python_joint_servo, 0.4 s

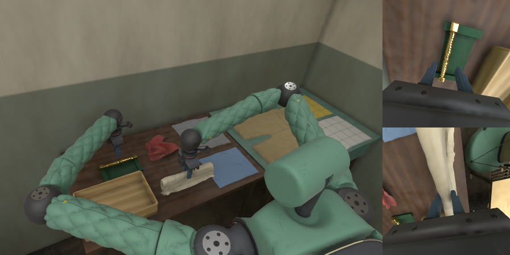R joints 106 15 -102 118 -80 76 2, 543 146 147, 0 0 -100, -99 -15 0, 23. L joints 91 58 -92 94 90 -88 -46, 823 425 106, 0 0 -100, -99 -15 0, 44. Torso joints 585. Camera -224 486 1073, 72 -32 -62, -35 -93 7
right.servo_j([1.846, 0.253, -1.773, 2.058, -1.404, 1.335, 0.040])
right.gripper.move(0.023)
left.servo_j([1.581, 1.017, -1.605, 1.644, 1.563, -1.543, -0.798])
left.gripper.move(0.044)
torso.move(0.585)

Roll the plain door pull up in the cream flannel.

right.servo_j([1.805, 0.244, -1.805, 2.016, -1.450, 1.317, 0.013])
right.gripper.move(0.014)
